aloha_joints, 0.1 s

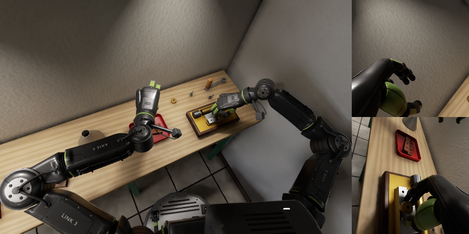R joints 99 49 -88 94 118 -68 -37, 486 -149 89, 1 0 -100, 18 98 0, 22, tips 14 28 125, 24 66 126, 7 65 126, -10 40 66, -21 39 59. L joints 114 56 -97 130 33 -65 80, 519 146 212, 64 -9 -76, -75 17 -65, 42, tips 15 -19 124, 24 -75 126, 6 -75 125, -10 -40 66, -22 -39 59. Torso joints 246. Base. Camera 111 175 799, 47 -15 -87, -12 -99 10
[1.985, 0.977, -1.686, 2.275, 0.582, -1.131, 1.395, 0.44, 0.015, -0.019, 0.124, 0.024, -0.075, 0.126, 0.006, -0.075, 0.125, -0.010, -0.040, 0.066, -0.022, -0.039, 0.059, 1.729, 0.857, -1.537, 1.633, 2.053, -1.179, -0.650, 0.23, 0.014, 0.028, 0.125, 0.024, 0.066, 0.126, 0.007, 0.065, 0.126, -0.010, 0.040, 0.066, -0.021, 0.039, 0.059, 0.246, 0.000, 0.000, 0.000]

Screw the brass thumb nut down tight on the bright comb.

[1.985, 0.977, -1.686, 2.276, 0.582, -1.131, 1.395, 0.44, 0.015, -0.019, 0.124, 0.024, -0.076, 0.125, 0.006, -0.076, 0.125, -0.010, -0.040, 0.066, -0.022, -0.039, 0.059, 1.761, 0.911, -1.570, 1.745, 1.931, -1.067, -0.383, 0.06, 0.016, 0.042, 0.121, 0.023, 0.058, 0.124, 0.006, 0.058, 0.123, -0.010, 0.040, 0.063, -0.021, 0.039, 0.057, 0.246, 0.000, 0.000, 0.000]
